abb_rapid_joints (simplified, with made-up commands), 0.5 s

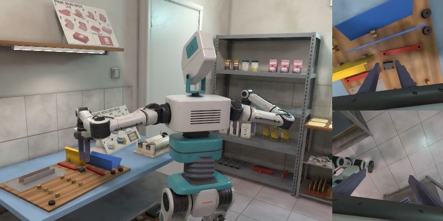R joints -58 68 84 135 99 -115 25, 220 -439 172, 0 0 -100, 0 -100 0, 128. L joints 101 119 -98 110 -94 93 111, 213 585 81, 0 -1 -100, -87 -49 1, 46. Torso joints 380. Base. Camera -1252 620 635, 93 -32 -19, -32 -95 3
T_ROB_R: MoveAbsJ [-58.1,67.8,84.0,134.7,98.8,-115.2,25.2], v10, fine, tool0;
T_ROB_R: g_MoveTo 128.0;
T_ROB_L: MoveAbsJ [100.6,118.9,-98.3,110.0,-94.1,92.9,110.6], v10, fine, tool0;
T_ROB_L: g_MoveTo 46.1;
Set_torso [380.0];
Set_base [0.0,0.0,0.0];

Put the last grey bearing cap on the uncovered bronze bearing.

T_ROB_L: MoveAbsJ [99.6,118.9,-101.5,109.8,-95.3,88.7,110.7], v50, fine, tool0;
Set_base [-0.1,0.1,0.0];
